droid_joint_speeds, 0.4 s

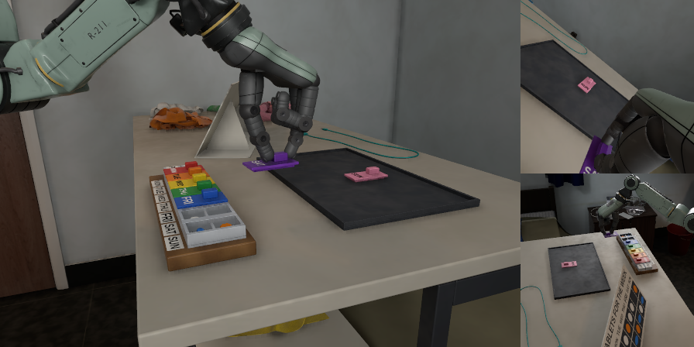R joints 35 16 102 24 -88 -36, 585 -235 109, 1 0 -100, 99 12 1, 6, tips 19 39 149, 21 75 150, 9 54 77, -14 52 68. Torso joints 699. Base. Camera 448 -745 230, 20 94 -29, 98 -22 -3

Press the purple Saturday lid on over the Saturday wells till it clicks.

[0.35, -0.27, 0.28, 0.15, -0.14, -0.26, 1.00, 0.000, 0.000, 0.000, 0.000, 0.000, 0.000, 0.000, 0.000, 0.000, 0.000, 0.000, 0.000, 0.000, 0.000, 0.000, 0.000]
